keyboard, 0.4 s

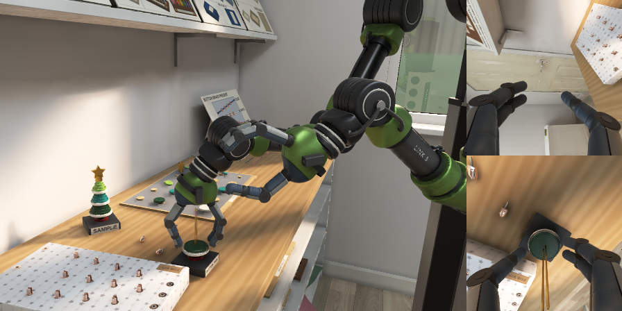R -67 402 767, 0 100 0, 97 0 26, 55, tips 0 -37 145, 12 36 146, -12 36 146. L 6 173 569, -96 13 -26, 13 99 3, 53, tips 0 35 145, 12 -35 146, -12 -35 146. Base. Camera 1265, 1 26 96, 100 -4 0

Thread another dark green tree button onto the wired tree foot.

R> a1 r72 w2 e1
